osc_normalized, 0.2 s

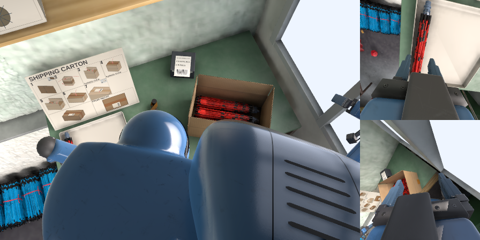R 594 -210 447, 53 34 -77, 12 -94 -33, 94. L 23 668 118, 8 9 -99, 75 -66 0, 47. Base. Camera -58 82 1416, 32 17 -93, 47 -88 0

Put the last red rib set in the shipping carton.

[0.000, 0.000, 0.000, 0.000, 0.000, 0.000, -1.00, 0.028, 0.007, -0.164, -0.002, -0.003, 0.014, 0.00, 0.000, 0.000, 0.000]
